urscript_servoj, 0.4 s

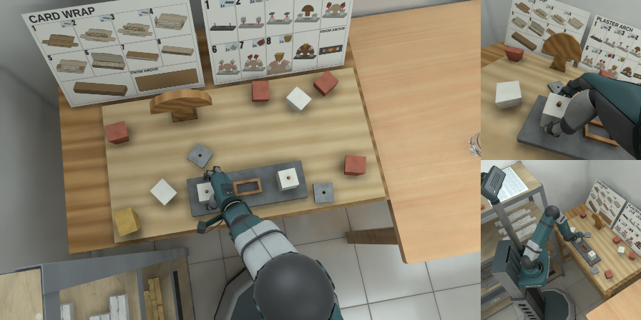R joints -50 47 123 -33 38, 369 421 82, -15 40 -91, 93 36 0, 62, tips 15 6 124, 21 83 126, 4 83 125. Torso joints 738. Base. Camera 270 297 1087, 21 7 -98, 35 -94 1
servoj([-0.8747, 0.8155, 2.1466, -0.5840, 0.6587])
rq_move(91)
set_thumb([0.015, 0.006, 0.124])
set_index([0.021, 0.083, 0.126])
set_middle([0.004, 0.083, 0.125])
set_torso([0.738])
set_base([0.000, 0.000, 0.0000])

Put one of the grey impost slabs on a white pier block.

servoj([-0.8722, 0.7928, 2.1571, -0.5726, 0.6569])
rq_move(90)
set_thumb([0.015, 0.007, 0.124])
set_index([0.021, 0.086, 0.126])
set_middle([0.004, 0.085, 0.125])
set_base([0.000, 0.000, -0.0001])
